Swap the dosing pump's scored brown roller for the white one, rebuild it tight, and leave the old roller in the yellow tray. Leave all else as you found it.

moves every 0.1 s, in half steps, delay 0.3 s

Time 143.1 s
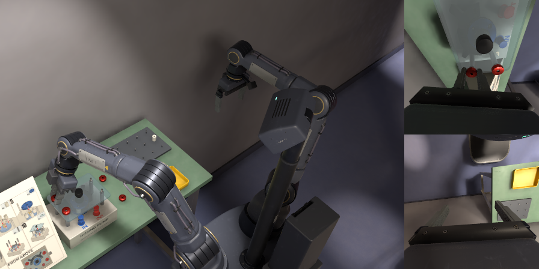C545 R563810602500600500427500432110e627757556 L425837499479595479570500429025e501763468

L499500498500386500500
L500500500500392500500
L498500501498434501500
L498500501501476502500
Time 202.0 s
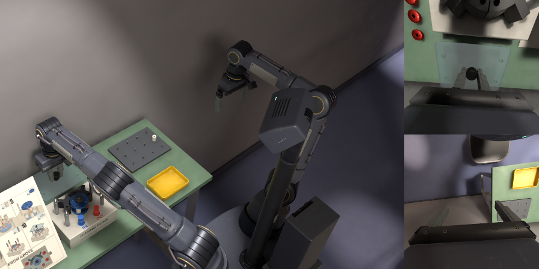C545 R563810602500600500427500432110e627757556 L417861536500600500429500429025e473789483

hold
hold
hold
hold
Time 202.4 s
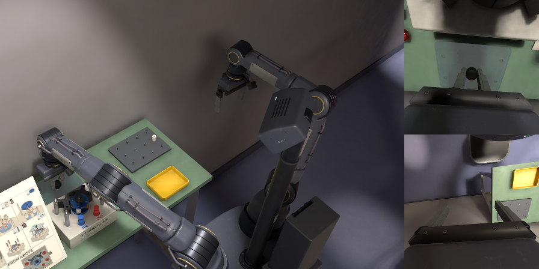C545 R563810602500600500427500432110e627757556 L417868536500600500429500429025e472790483

hold
hold
L504496499
hold
hold
L502498499500500500517
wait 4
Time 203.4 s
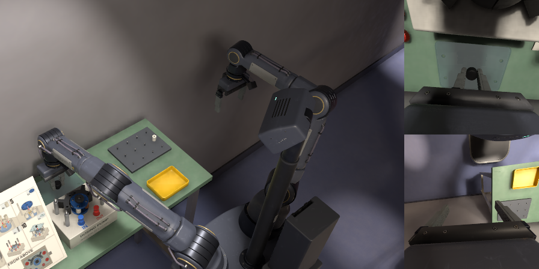C545 R563810602500600500427500432110e627757556 L417868536500600500429500429025e472790483

hold
hold
L502488499
L502476499
L502468499
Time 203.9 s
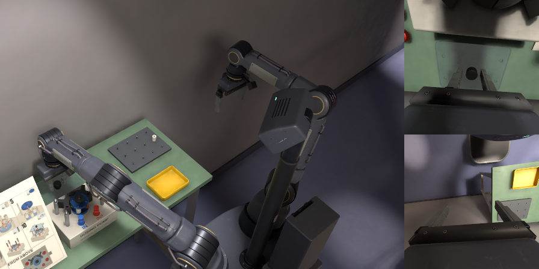C545 R563810602500600500427500432110e627757556 L417868536500600500429500429042e472790483

L502468499500502500500
L500454500500526500500
L502436499500558500500
L504420499500582500500e503496490
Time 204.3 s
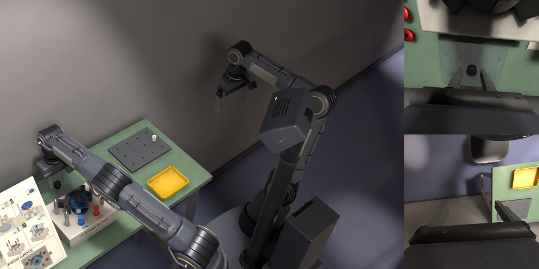C545 R563810602500600500427500432110e627757556 L417863536500600500429500430042e473789483

L503406497500596500500
L511406483500602500500
L526412472500606500500
L543436452500606500500
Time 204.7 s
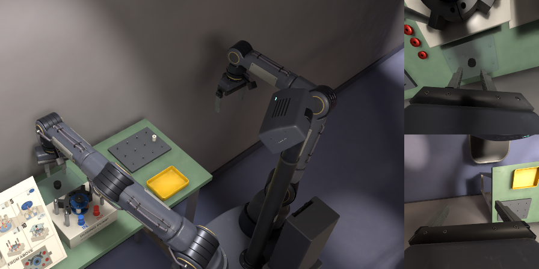C545 R563810602500600500427500432110e627757556 L417846536500600500402500478042e474787481

L554464435500604500500
L563482424500606500500
L563494426500602500500
L562506428500602500500
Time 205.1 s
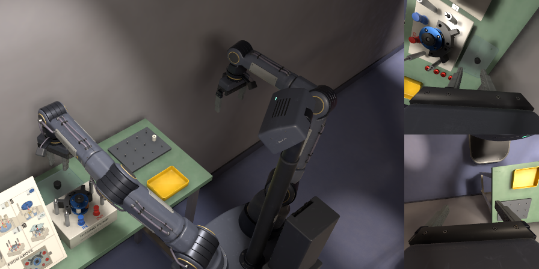C545 R563810602500600500427500432110e627757556 L424833528500600500411500547042e478781475

L560518429499602498500
L548534443499592498500
L529546467499576498500
L514546485500548500500e499506484
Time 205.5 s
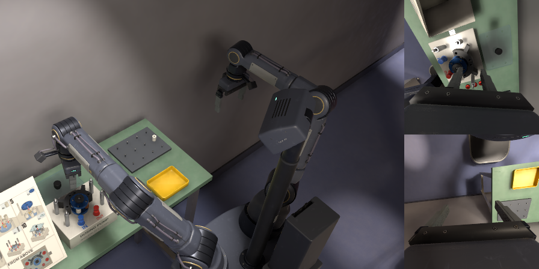C545 R563810602500600500427500432110e627757556 L439834510500600500480500598042e492769453

L504538494500518500460
L501522497500502500460
L502506499500498500460
hold
